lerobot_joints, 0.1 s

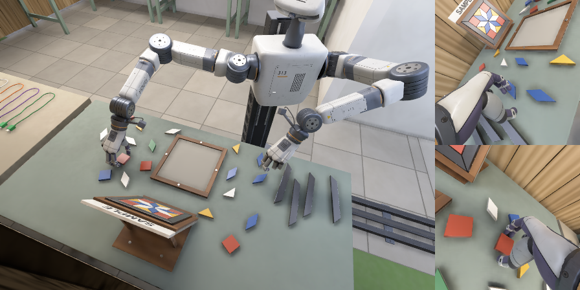R joints 70 113 -87 89 90 -38 13, 329 -740 15, 0 0 -100, 84 -55 0, 53, tips 15 12 125, 24 81 126, 6 81 125, -10 40 66, -22 39 59. L joints 114 9 -113 106 81 -36 46, 449 -133 64, 0 0 -100, -48 88 0, 42, tips 15 -18 124, 24 -76 125, 6 -76 125, -10 -41 66, -21 -39 60. Torso joints 612. Base. Camera 908 -419 786, -62 9 -78, 11 99 3
{"right_j1.pos": 69.6, "right_j2.pos": 113.1, "right_j3.pos": -87.2, "right_j4.pos": 88.9, "right_j5.pos": 90.4, "right_j6.pos": -37.8, "right_j7.pos": 12.9, "right_grip.pos": 56, "right_thumb_x.pos": 14.7, "right_thumb_y.pos": 12.2, "right_thumb_z.pos": 124.7, "right_index_x.pos": 23.5, "right_index_y.pos": 80.7, "right_index_z.pos": 125.6, "right_middle_x.pos": 6.0, "right_middle_y.pos": 80.7, "right_middle_z.pos": 125.3, "right_ring_x.pos": -9.9, "right_ring_y.pos": 39.9, "right_ring_z.pos": 66.3, "right_little_x.pos": -21.7, "right_little_y.pos": 39.3, "right_little_z.pos": 59.4, "left_j1.pos": 113.6, "left_j2.pos": 9.1, "left_j3.pos": -113.0, "left_j4.pos": 106.2, "left_j5.pos": 80.6, "left_j6.pos": -36.2, "left_j7.pos": 45.6, "left_grip.pos": 44, "left_thumb_x.pos": 15.0, "left_thumb_y.pos": -18.4, "left_thumb_z.pos": 124.1, "left_index_x.pos": 23.8, "left_index_y.pos": -75.8, "left_index_z.pos": 125.4, "left_middle_x.pos": 6.0, "left_middle_y.pos": -75.6, "left_middle_z.pos": 125.3, "left_ring_x.pos": -9.5, "left_ring_y.pos": -40.6, "left_ring_z.pos": 66.1, "left_little_x.pos": -21.3, "left_little_y.pos": -39.2, "left_little_z.pos": 59.6, "t1.pos": 612.3, "forward.pos": 0.0, "left.pos": 0.0, "turn_left.pos": 0.0}

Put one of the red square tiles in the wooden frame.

{"right_j1.pos": 69.6, "right_j2.pos": 113.1, "right_j3.pos": -87.2, "right_j4.pos": 88.8, "right_j5.pos": 90.4, "right_j6.pos": -37.8, "right_j7.pos": 12.8, "right_grip.pos": 54, "right_thumb_x.pos": 14.7, "right_thumb_y.pos": 14.8, "right_thumb_z.pos": 124.7, "right_index_x.pos": 23.5, "right_index_y.pos": 78.2, "right_index_z.pos": 125.6, "right_middle_x.pos": 6.0, "right_middle_y.pos": 78.2, "right_middle_z.pos": 125.3, "right_ring_x.pos": -10.0, "right_ring_y.pos": 39.8, "right_ring_z.pos": 66.3, "right_little_x.pos": -21.5, "right_little_y.pos": 39.3, "right_little_z.pos": 59.4, "left_j1.pos": 113.7, "left_j2.pos": 9.1, "left_j3.pos": -113.1, "left_j4.pos": 106.3, "left_j5.pos": 80.3, "left_j6.pos": -36.3, "left_j7.pos": 46.3, "left_grip.pos": 44, "left_thumb_x.pos": 15.1, "left_thumb_y.pos": -19.1, "left_thumb_z.pos": 124.2, "left_index_x.pos": 23.7, "left_index_y.pos": -75.9, "left_index_z.pos": 125.4, "left_middle_x.pos": 6.0, "left_middle_y.pos": -75.8, "left_middle_z.pos": 125.3, "left_ring_x.pos": -9.6, "left_ring_y.pos": -40.8, "left_ring_z.pos": 66.1, "left_little_x.pos": -20.8, "left_little_y.pos": -39.1, "left_little_z.pos": 59.8, "t1.pos": 612.3, "forward.pos": 0.1, "left.pos": 0.1, "turn_left.pos": 0.0}
